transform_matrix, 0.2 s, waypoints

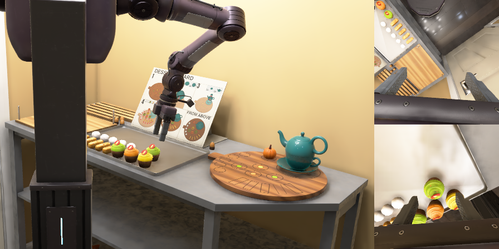R 309 -320 106, -4 22 -98, -98 -19 0, 70. L 513 189 591, 0 0 -100, 0 100 0, 110. Base. Camera -1384 -116 665, 94 -17 -29, -16 -99 5
right matrix: 0.182 -0.982 -0.043 0.309 -0.958 -0.187 0.217 -0.320 -0.222 0.002 -0.975 0.106; gripper: 0.070
left matrix: -1.000 0.000 -0.002 0.513 0.000 1.000 0.001 0.189 0.002 0.001 -1.000 0.591; gripper: 0.110
base: 0.000 0.000 0.000

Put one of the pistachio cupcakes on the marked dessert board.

right matrix: 0.196 -0.979 -0.051 0.310 -0.951 -0.202 0.236 -0.300 -0.241 0.002 -0.970 0.100
left matrix: -1.000 0.000 0.000 0.512 0.000 1.000 0.000 0.188 0.000 0.000 -1.000 0.592
